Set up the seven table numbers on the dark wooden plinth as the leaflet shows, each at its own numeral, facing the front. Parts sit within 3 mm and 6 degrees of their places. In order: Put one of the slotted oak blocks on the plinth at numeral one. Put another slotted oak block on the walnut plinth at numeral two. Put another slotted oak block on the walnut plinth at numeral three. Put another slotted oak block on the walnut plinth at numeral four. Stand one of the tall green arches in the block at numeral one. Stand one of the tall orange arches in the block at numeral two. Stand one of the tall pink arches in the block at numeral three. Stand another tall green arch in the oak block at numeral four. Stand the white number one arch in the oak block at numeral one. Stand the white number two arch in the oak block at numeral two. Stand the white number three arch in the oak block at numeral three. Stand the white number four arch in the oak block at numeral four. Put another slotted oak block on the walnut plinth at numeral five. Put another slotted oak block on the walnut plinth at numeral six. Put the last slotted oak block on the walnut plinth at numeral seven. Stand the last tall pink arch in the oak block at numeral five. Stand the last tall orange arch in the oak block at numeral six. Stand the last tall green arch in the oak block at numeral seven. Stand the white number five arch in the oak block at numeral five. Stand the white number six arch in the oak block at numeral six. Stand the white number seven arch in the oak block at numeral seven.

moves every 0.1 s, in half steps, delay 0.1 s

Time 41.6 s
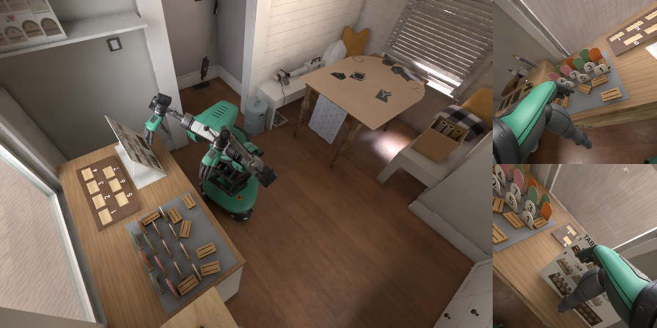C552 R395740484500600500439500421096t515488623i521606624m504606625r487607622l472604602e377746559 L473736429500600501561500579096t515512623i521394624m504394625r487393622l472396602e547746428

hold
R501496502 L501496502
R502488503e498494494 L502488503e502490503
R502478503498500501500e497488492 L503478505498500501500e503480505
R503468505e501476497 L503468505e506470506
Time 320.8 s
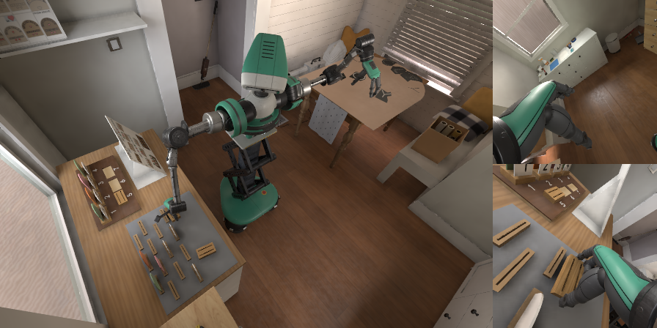C552 R421795396500600497436502577061t515495625i516598626m506544564r490541557l479541552e437687437 L664663512499600500439500579096t515512623i521394624m504394625r487393622l472396602e647685578

R415460542498496502500m500501499r500501499l500501499
R415460542498494502500
R421464539500494502500
R435470534500496502500
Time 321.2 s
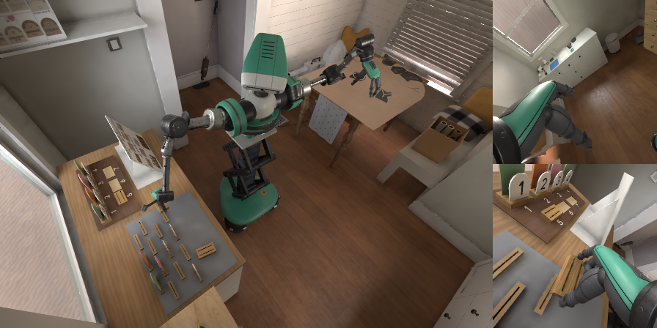C552 R403786404499600496433502575061t515495625i516598626m506545563r490542556l478542551e438675441 L663663512499600500439500579096t515512623i521394624m504394625r487393622l472396602e647685578

R452478524
R469486515500498502500
R485492507500498502500
hold
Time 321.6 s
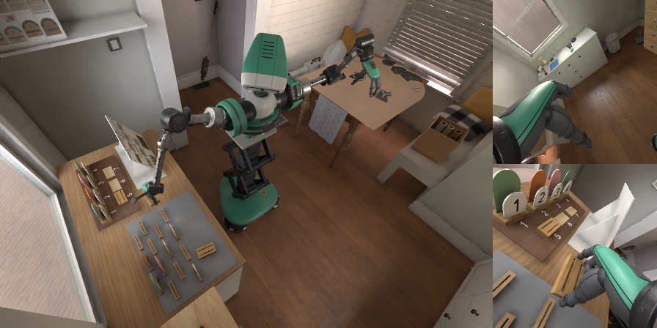C552 R392781410498600496432501573061t515495625i516598626m506545562r490543556l478542551e438671444 L664663512499600500439500579096t515512623i521394624m504394625r487393622l472396602e647685578

hold
hold
B501497497
B502488488
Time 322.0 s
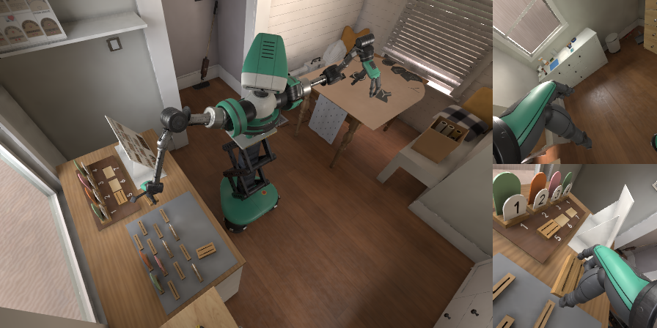C552 R392781411497600496431501573061t515495625i516598626m506545562r490543556l478542551e438671444 L664663512499600500439500579096t515512623i521394624m504394625r487393622l472396602e647685578

B502475477
B503464468
B504458462
B504457461
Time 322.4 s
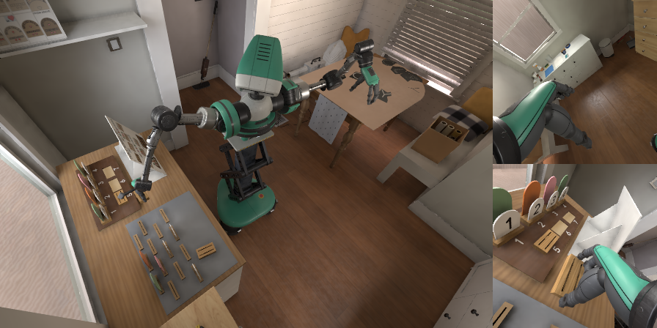C552 R375780414496600496437501578061t515495625i516598626m506545562r490543556l478542551e426671444 L654663494499600499445500584096t515512623i521394624m504394625r487393622l472396602e643685564

B503461465
B503470473
B502483483
hold
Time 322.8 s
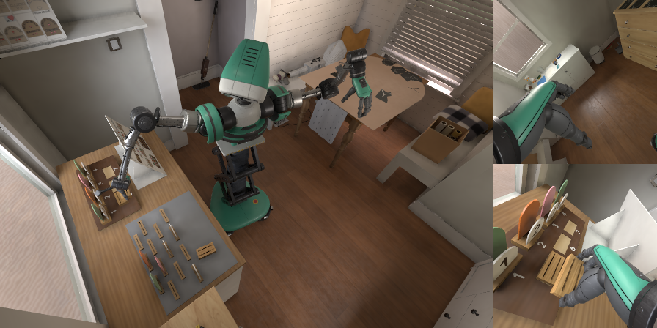C552 R353782418497600497445501584061t515495625i516598626m506545562r490543556l478542551e406671444 L638662471500600500454500589096t515512623i521394624m504394625r487393622l472396602e635685541

hold
hold
hold
hold
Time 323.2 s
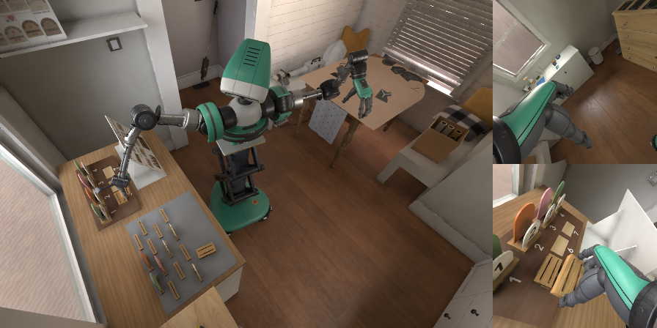C552 R354780420496600496445501584061t515495625i516598626m506545562r490543556l478542551e405671445 L640663472499600500454500589096t515512623i521394624m504394625r487393622l472396602e634685539

hold
hold
hold
R491498511
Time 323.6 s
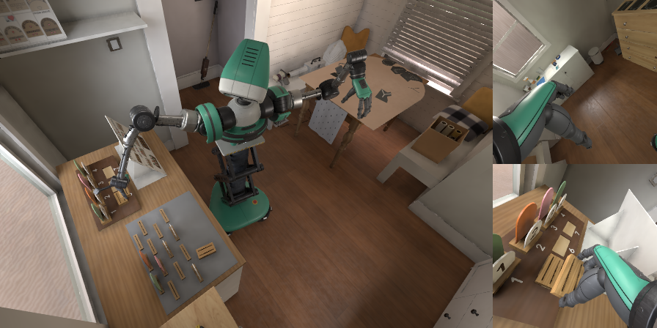C552 R353781419497600497445501584061t515495625i516598626m506545562r490543556l478542551e405671445 L638662471499600500454500589096t515512623i521394624m504394625r487393622l472396602e634685539

R473502522501498502500
R451506534499496502500
R437508544499494502500
R429512553499494502500
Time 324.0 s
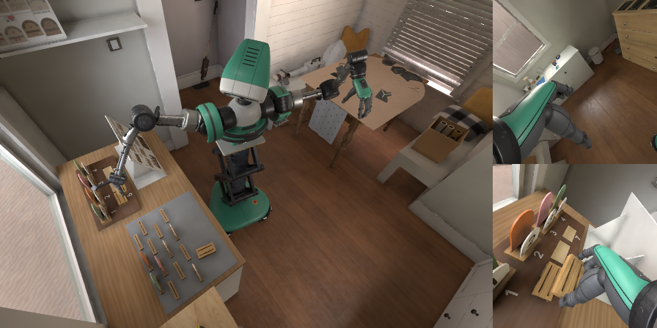C552 R345782425495600496444500583061t515495625i516598626m506545562r490543556l478542551e404671445 L639663471499600500454500589096t515512623i521394624m504394625r487393622l472396602e634685539

R427514558499494502500
R425518558499494502500
R429526553499494504500
R452540536
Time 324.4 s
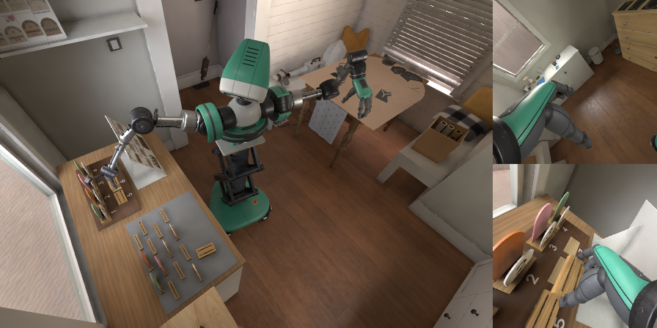C552 R329786438494600495440500580061t515495625i516598626m506545562r490543556l478542551e401677447 L639663471499600500454500589096t515512623i521394624m504394625r487393622l472396602e634685539

R476550517
R493544506
R499528502
R501514502
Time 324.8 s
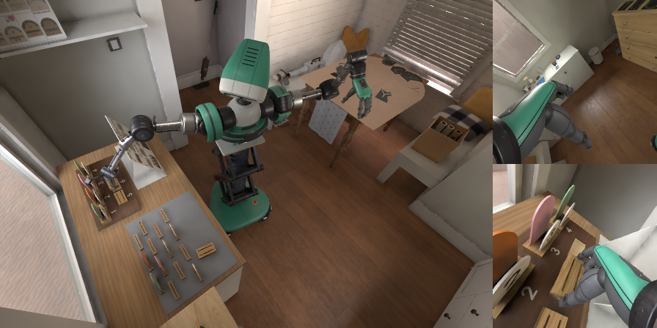C552 R324795441493600495439500579061t515495625i516598626m506545562r490543556l478542551e399687445 L638662471499600500454500589096t515512623i521394624m504394625r487393622l472396602e634685539

hold
hold
hold
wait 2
R500500500
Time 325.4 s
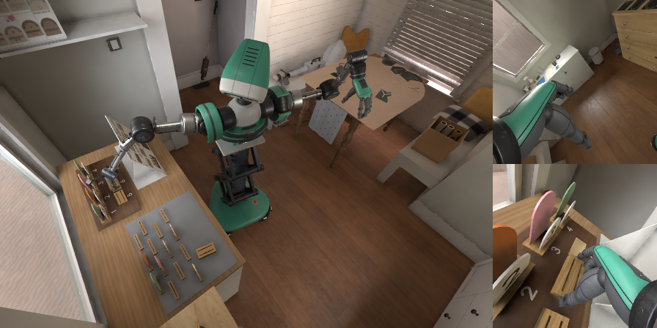C552 R324796441493600495439500579061t515495625i516598626m506545562r490543556l478542551e399688444 L639663471499600500454500589096t515512623i521394624m504394625r487393622l472396602e634685539

hold
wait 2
R502500499498500501500
R502506499
R502508501498500501500
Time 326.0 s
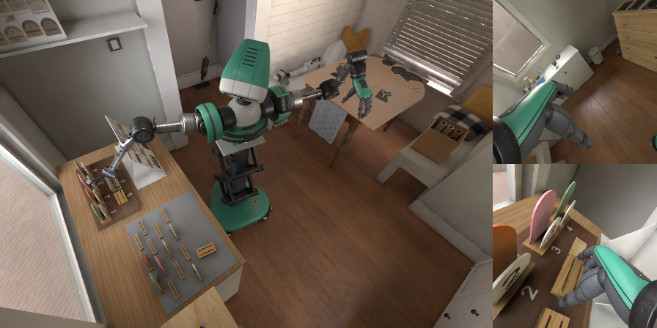C552 R324797441493600494439500579061t515495625i516598626m506545562r490543556l478542551e399688444 L639663471499600500454500589096t515512623i521394624m504394625r487393622l472396602e634685539

R502510501
R502510501498500501500
R502510501
R502510501
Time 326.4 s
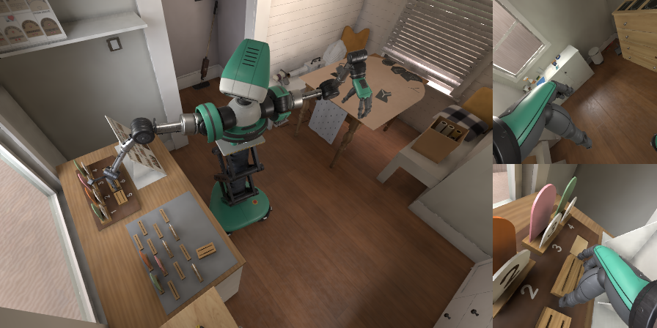C552 R325799441492599493439501579061t515495625i516598626m506545562r490543556l478542551e399690444 L639663471499600500454500589096t515512623i521394624m504394625r487393622l472396602e634685539

R501508502
R497504505
R498500507
R504500505
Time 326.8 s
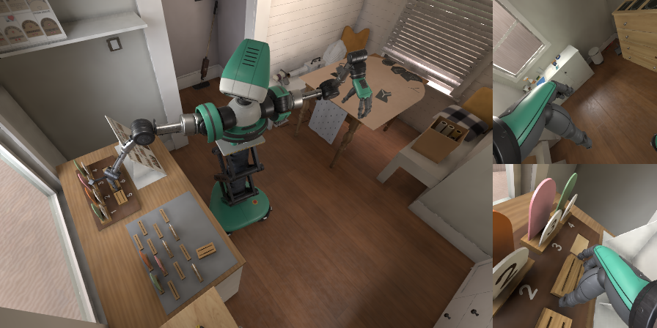C552 R325801442492599493439501579061t516495625i516598626m506545562r490543556l478542551e399691443 L639663471499600500454500589096t515512623i521394624m504394625r487393622l472396602e634685539

R505500505501500498500
R501500502503500495500
R498502499506500492500
R497504497508500492500
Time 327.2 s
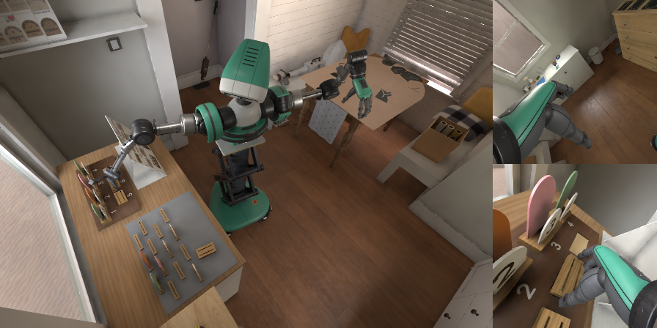C552 R325801442495600495439501579061t516495625i516598626m506545562r490543556l478542551e399691444 L639663471499600500454500589096t515512623i521394624m504394625r487393622l472396602e634685539

R497504497506500492500
hold
hold
hold
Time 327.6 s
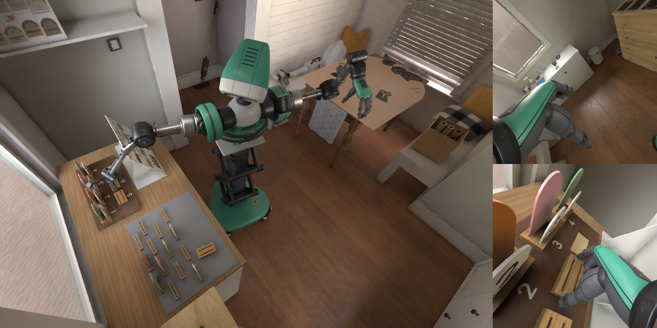C552 R325802442500600498439501579061t516495625i516598626m506545562r490543556l478542551e399695443 L639663471499600500454500589096t515512623i521394624m504394625r487393622l472396602e634685539

R500500500t501513502i500488502
Rt500501500i500499500
Rt500499500i500501500
Rt500499500i500501500
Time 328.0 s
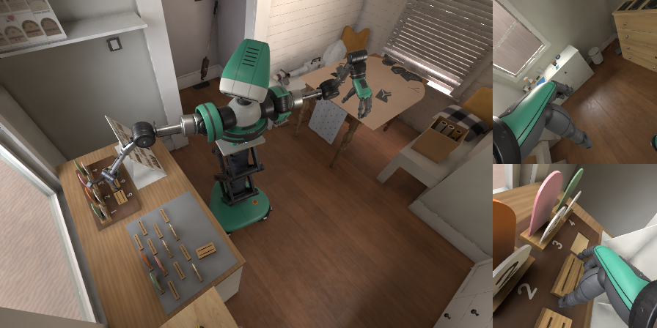C552 R325802442499600498439501579063t516494625i516599625m506545562r490543556l478542551e399695443 L639663471499600500454500589096t515512623i521394624m504394625r487393622l472396602e634685539

Rt500499500i500501500
Rt500498500i500501500
Ri500502500
hold
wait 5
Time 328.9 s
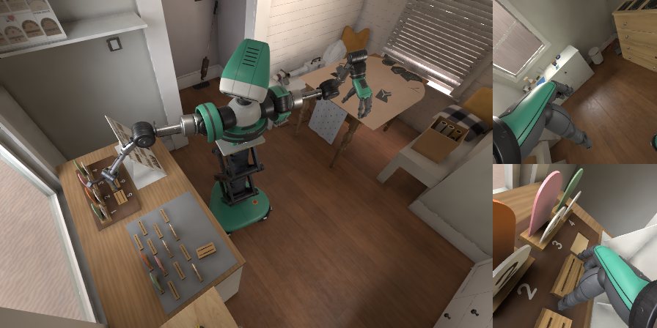C552 R325802442499600498439501579067t516491624i516601625m506545562r490543556l478542551e399695443 L639663471499600500454500589096t515512623i521394624m504394625r487393622l472396602e634685539

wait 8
Ri501502499
hold
hold
hold
Ri500503499
hold
hold
Ri499503499
hold
Ri499501499
Rt500499500m500499505r500500503l500498504
Rm500498507r500499504l500499503
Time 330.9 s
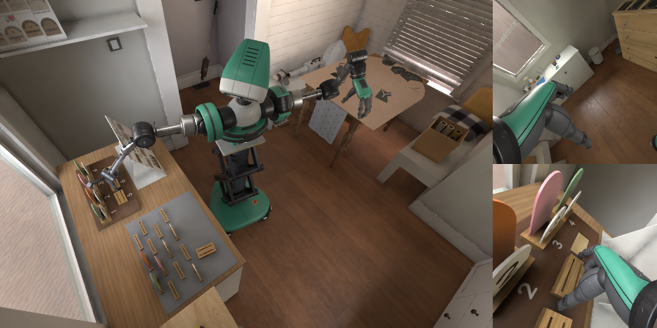C552 R325802442499600498439501579068t516491624i516603624m506545563r490543556l478542551e399695443 L639663471499600500454500589096t515512623i521394624m504394625r487393622l472396602e634685539

Ri500501500m500499508r500498507l501498506
Rm500500506r500499504l501499503
Rm500500505r500500504l500500502
Rr500500502l500500502
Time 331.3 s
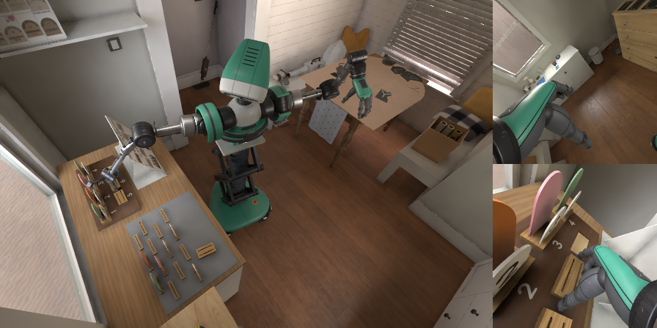C552 R325802442499600498439501579069t516490624i515604624m506544572r490541562l479539556e399695443 L639663471499600500454500589096t515512623i521394624m504394625r487393622l472396602e634685539

Rr500500502
Rr500500502
Rr500500502l500500502
hold
Rr500499501
hold
Rl501500500
R500498500
R500484500
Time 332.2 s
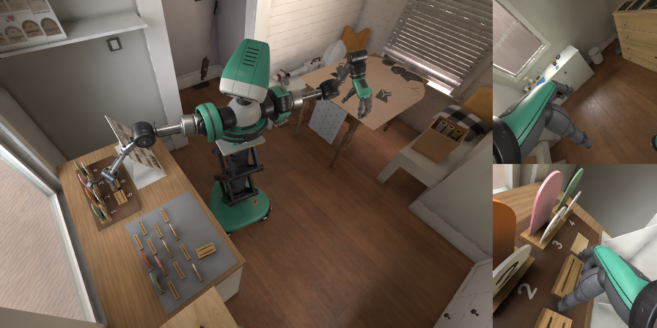C552 R325802442499600498439501579069t516490624i515604624m506543574r490540566l478539559e399695443 L639663471499600500454500589096t515512623i521394624m504394625r487393622l472396602e634685539

R501466498500498500500
R514458492500496500500
R532460481500492500500
R557468466500484500500
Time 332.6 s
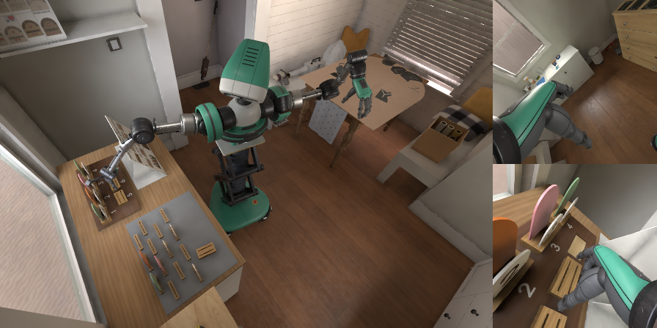C552 R326796441499600498438501579069t516490624i515604624m506543574r490540566l479539559e399688445 L639663471499600500454500589096t515512623i521394624m504394625r487393622l472396602e634685539

R577476450499478498500t499500500
R588480443499476498500t499498499i500502499
R590482442502476499500
R590484444502476499500
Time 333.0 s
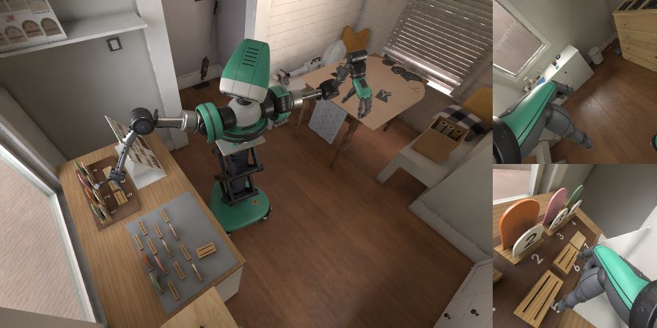C552 R339791433499600498429501570069t515490624i515604624m506543574r490540566l479539559e402675445 L639663471499600500454500589096t515512623i521394624m504394625r487393622l472396602e634685539

R588486445499476498500
R588486445499476498500
R590484442499476498500
R590484442499476498500
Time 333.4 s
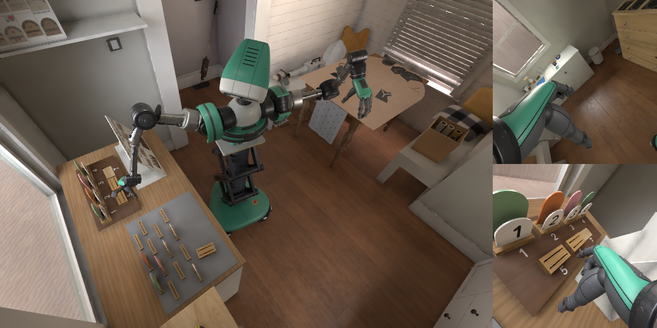C552 R361787419500600498416501554072t515488623i515606623m506543574r490540566l479539559e407667444 L639663471499600500454500589096t515512623i521394624m504394625r487393622l472396602e634685539

R588486445499476498500
R588486445499476498500
R588486443499474498500
R590486442499474498500
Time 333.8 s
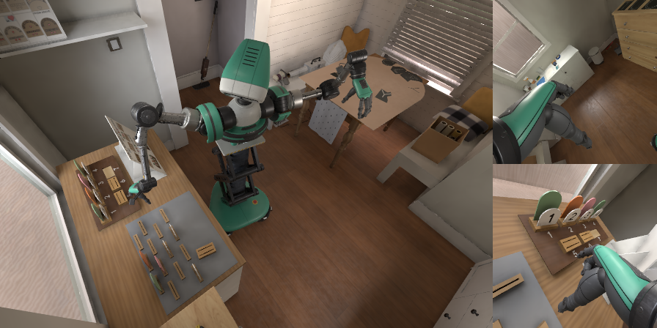C552 R381783406500600498407501538072t515488623i515606623m506543574r490540566l479539559e409664443 L639663471499600500454500589096t515512623i521394624m504394625r487393622l472396602e634685539

R590486444499476498500
R588486445499476498500
R588486443499476498500
R590486442500476500500
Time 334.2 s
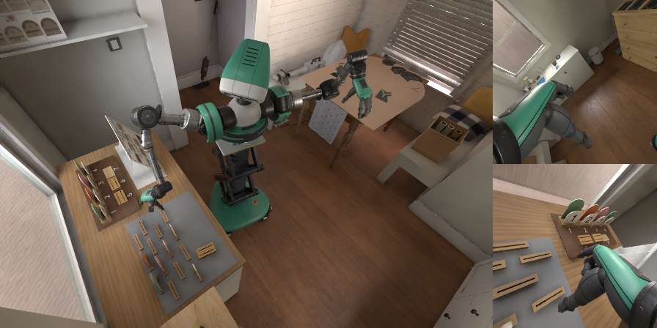C552 R398780395501600498402501522072t515488623i515606623m506543574r490540566l479539559e409667441 L639663471499600500454500589096t515512623i521394624m504394625r487393622l472396602e634685539

R590486444500476500500
R588486443499476498500
R588488443499474498500
R587490445499476498500
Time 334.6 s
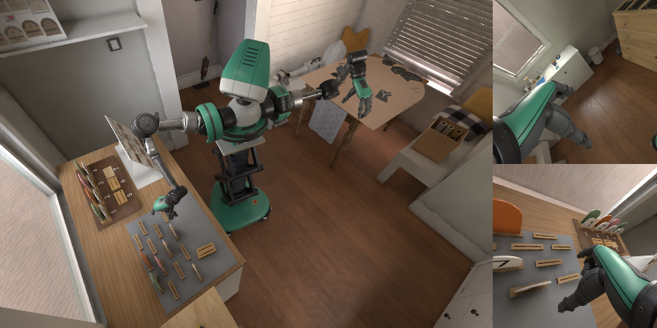C552 R420776381501600499400501501072t515488623i515606623m506543574r490540566l479539559e407676436 L639663471499600500454500589096t515512623i521394624m504394625r487393622l472396602e634685539

R585492448499476498500
R572492451499480498500
R559496459498484501500e510668499
R558498463498484501500e532630489
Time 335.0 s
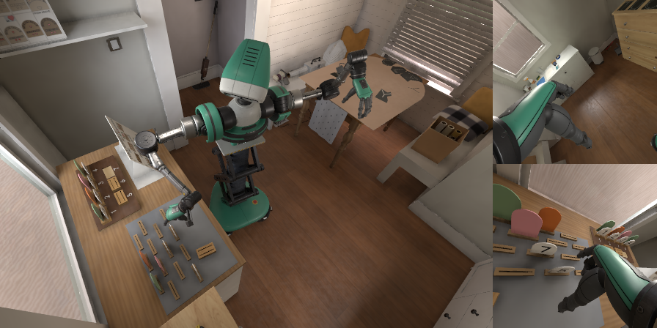C552 R439774370502600500401502483072t515488623i515606623m506543574r490540566l479539559e405703432 L639663471499600500454500589096t515512623i521394624m504394625r487393622l472396602e634685539

R571498456498480499500
R586500449499478498500
R594504443498476501500
R594508441498474501500
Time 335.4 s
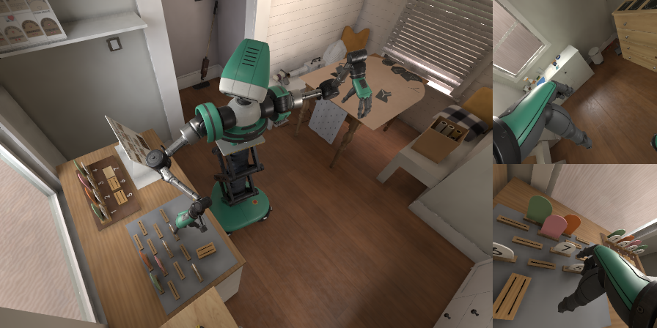C552 R453773360503600501405503470072t515488623i515606623m506543574r490540566l479539559e415727427 L638662471499600500454500589096t515512623i521394624m504394625r487393622l472396602e634685539

R583528448498476501500
R566554459498480499500
R541572476498488499500
R516580491
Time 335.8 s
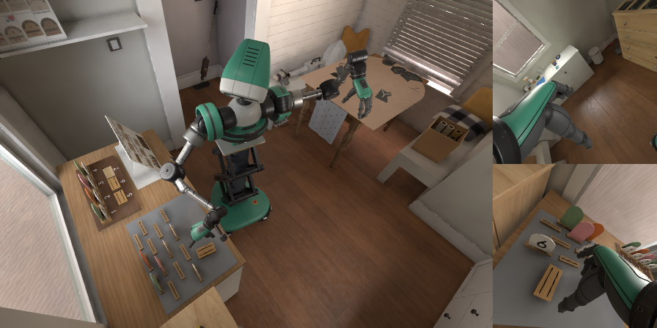C552 R471780349502600501411502455072t515488623i515606623m506543574r490540566l479539559e431737419 L639663471499600500454500589096t515512623i521394624m504394625r487393622l472396602e634685539

R502570499
R498548501
R498526501
hold
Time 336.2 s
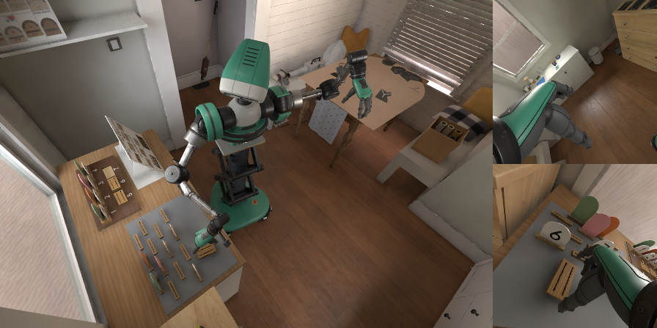C552 R473794348502600500412502453072t515488623i515606623m506543574r490540566l479539559e434741421 L639663471499600500454500589096t515512623i521394624m504394625r487393622l472396602e634685539

R500502500
hold
hold
R500500500
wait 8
R500514500501500502500
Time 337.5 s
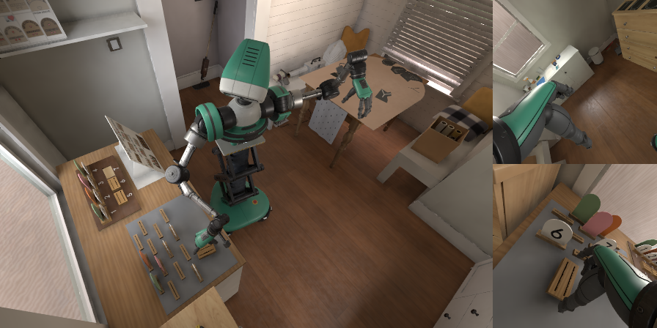C552 R473795348502600500412502453072t515488623i515606623m506543574r490540566l479539559e434742421 L639663471499600500454500589096t515512623i521394624m504394625r487393622l472396602e634685539

R500528500499500502500
R500532500499500502500
R499528498
R500522500
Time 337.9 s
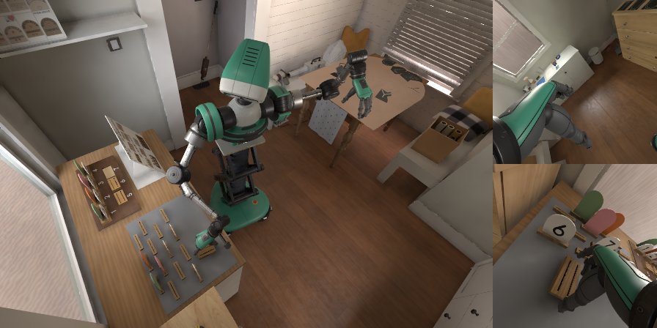C552 R473800347501600500412501453072t515488623i515606623m506543574r490540566l479539559e436743421 L639663471499600500454500589096t515512623i521394624m504394625r487393622l472396602e634685539

R500514500
Re497496497
hold
hold
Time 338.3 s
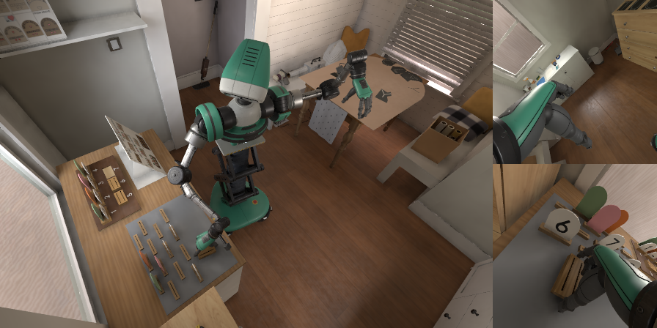C552 R473803347501600500412500453072t515488623i515606623m506543574r490540566l479539559e436744421 L639663471499600500454500589096t515512623i521394624m504394625r487393622l472396602e634685539

Rt500508502i499490502
Rt500514502i499488502
Rt500515501
Rt500504501i500495501
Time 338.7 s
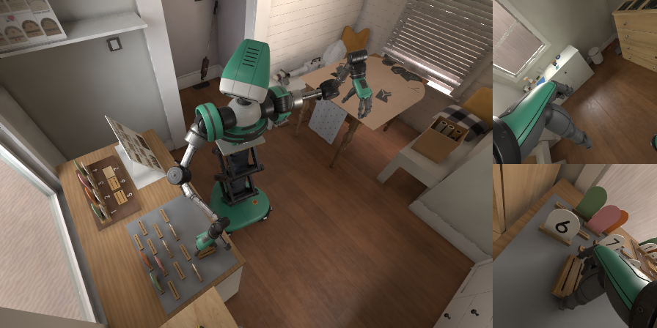C552 R473803347501600500412500453062t515494624i515599625m506543574r490540566l479539559e436744421 L639663471499600500454500589096t515512623i521394624m504394625r487393622l472396602e634685539

Rt500510502i501485503m500500498r500500498l500500498
Rt500518503i501475503m500500497r500500497
Rt501524502i502475502m500500497l501500497
Rm500500497r500500497
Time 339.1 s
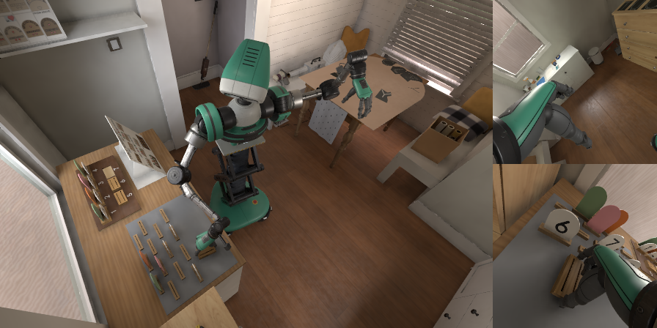C552 R473803347501600500412500453061t515495624i515597625m506543572r490540564l479539558e436744421 L639663471499600500454500589096t515512623i521394624m504394625r487393622l472396602e634685539

Rm500500497r500500497l501500498
Ri501476501m500500497l500500498
Rm500500497r500500497l500500498
R500498500
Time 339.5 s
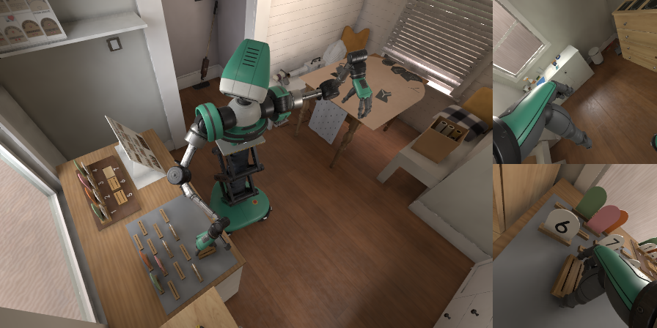C552 R473803347501600500412500453060t515495625i515597625m506544568r490540561l479540555e436744421 L639663471499600500454500589096t515512623i521394624m504394625r487393622l472396602e634685539

R500482500m500500497r500501497l500501498
R498464501
R486450508500504500500m500500497l500501498
R468444519500510500500m500501498r499501498
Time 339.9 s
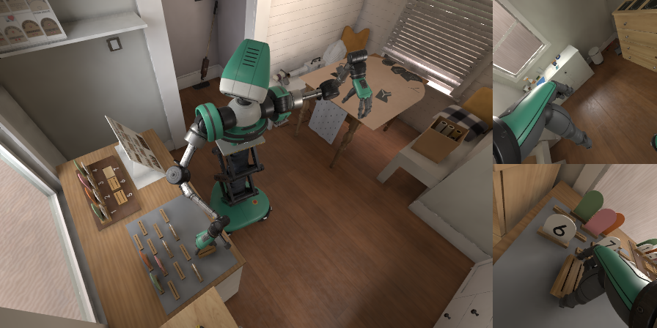C552 R472798348501600500412500453060t515495625i515597625m506544565r491541558l479540553e435743421 L639663471499600500454500589096t515512623i521394624m504394625r487393622l472396602e634685539

R444442532498516501500
R426442541498522501500m500501499l500501499
R419442545501524502500
R417442546501524502500r500502499e431440527
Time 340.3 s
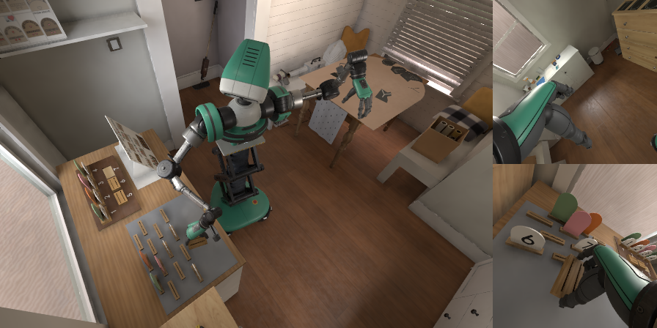C552 R460786355501600498406500465061t515495625i515597625m506545563r490541556l478541551e424737424 L639663471499600500454500589096t515512623i521394624m504394625r487393622l472396602e634685539

R416442548500526500500e431424527
R418444548500526500500e435408528
R430452540501520502500e448398523
R444458530501516502500e464372512
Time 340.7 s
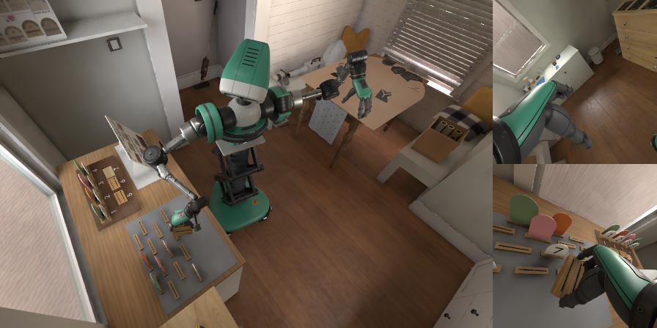C552 R442774365500600496401499483061t515495625i515597625m506545563r490543556l478542551e409721431 L639663471499600500454500589096t515512623i521394624m504394625r487393622l472396602e634685539

R452464528501514502500e485340504
R445458534501518502500e503324512
R429448542500524500500
R418442548500526500500
